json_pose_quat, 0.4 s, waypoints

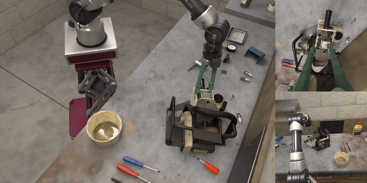R 487 -476 194, 0 -19 -98, 100 1 0, 43. Camera 91 -953 895, 13 59 -80, 98 -21 0
{"arm": {"position": [0.487, -0.476, 0.194], "rotation": [0.068, 0.702, 0.706, -0.067], "gripper": 0.043}}

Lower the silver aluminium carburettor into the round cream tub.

{"arm": {"position": [0.511, -0.470, 0.188], "rotation": [0.065, 0.792, 0.600, -0.090]}}
